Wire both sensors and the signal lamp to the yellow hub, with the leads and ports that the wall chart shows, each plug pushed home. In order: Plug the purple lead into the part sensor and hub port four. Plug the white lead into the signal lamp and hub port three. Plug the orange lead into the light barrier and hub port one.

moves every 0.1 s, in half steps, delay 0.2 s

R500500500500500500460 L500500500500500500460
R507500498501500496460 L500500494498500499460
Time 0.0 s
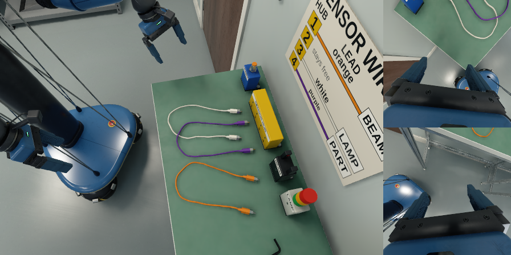C565 R408662306547588501553473419094e314624347 L479662396536591479425515435094e383630430

R518498498501500490460 L499500483494500498460
R537496496503500480500 L501500465487502494500
R561494493505500466474 L502498444480504489472
R582492489508502456500 L503498423475504487500
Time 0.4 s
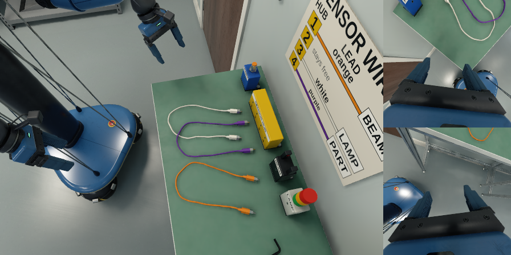C565 R411662305552586502551471419071e314624347 L479662394537590476425514435073e383630430

R595490488508504450500 L503498408469506485500
R602488484509506448500 L502498399465506484500
R605488483510510446500 L503496398465506484500
R608488481511514449500 L501496408467506485500
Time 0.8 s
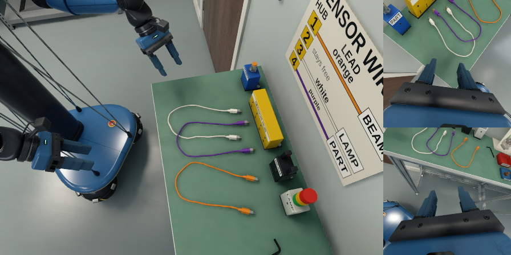C565 R430660303577563505538461416052e318626346 L479662376544578457424508436052e380630430

R606488481511518455500 L501496422471504486500
R605488483511522460500 L501496441479504489500
R602490486513524467500 L502496463485502493500
R598492497515524475500 L500498481
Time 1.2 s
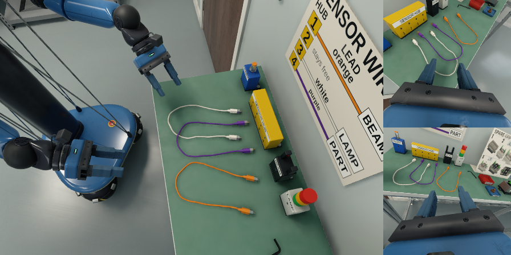C565 R454658298595532498512458410052e327628338 L479661357550562439422501437052e380630430

R594494515515520480500 L500500494496502499500
R587496536518516485500
R581498553518514489500
R568498561518514491500
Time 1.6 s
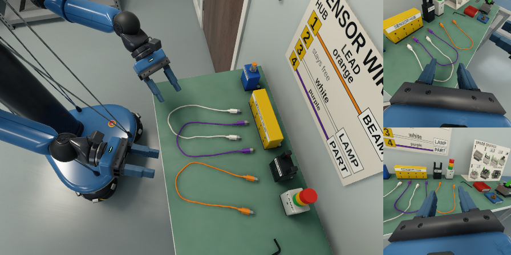C565 R475656298598515485490468406052e341630330 L480661353551557436421500438052e380630430

R547500560517516493500
R514500558518520496500
R477502556518526498500
R442506552520528504500 L498498499
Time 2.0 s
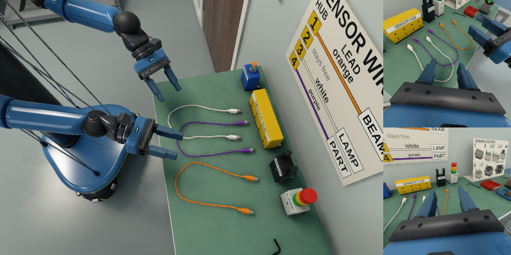C565 R488656311596511474476483404052e354629329 L480661353551557435421500438052e380630430

R420506551521526511500
R409510550523524520500
R409512550524522529500
R418514550525516534500
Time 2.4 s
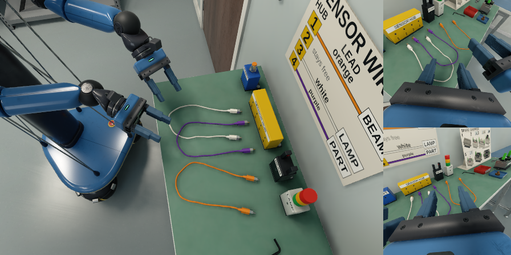C565 R475658323588522457457495410052e348630331 L480661353551557435421500438052e380630430

R428514545524510535500
R446510535520506530500
R465504522513502519500
R482500511507500511500
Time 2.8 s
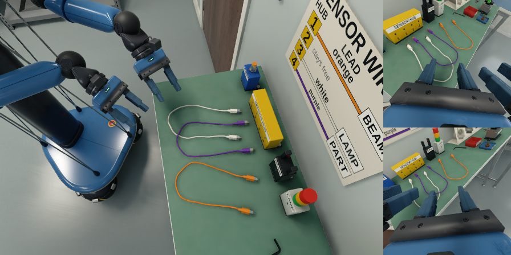C565 R457661334574550455448500414052e340630330 L480661353551557435421500438052e380630430

hold
hold
hold
hold
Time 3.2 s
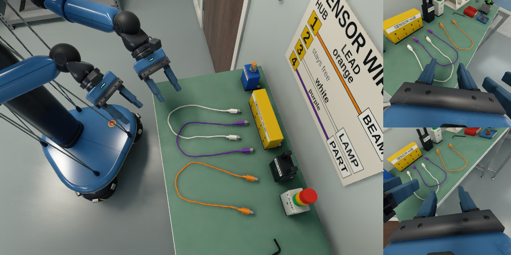C565 R454661336570557458448500414052e339630329 L480661353551557435421500438052e380630430

hold
B502496504
B506489510
B509481516
B513475521
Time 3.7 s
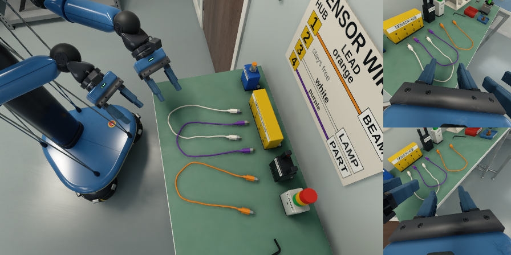C565 R454661337571557458449500414052e340630329 L480661353551557436422500438052e380630429

B517468527
B520462533
B522457538
B525453542
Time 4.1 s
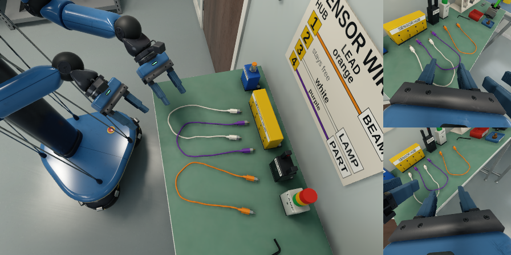C565 R460661331573557463455500410052e345630317 L484661349556557440427500432052e379630420

B528449546
B530445549
B532442551
B533440552
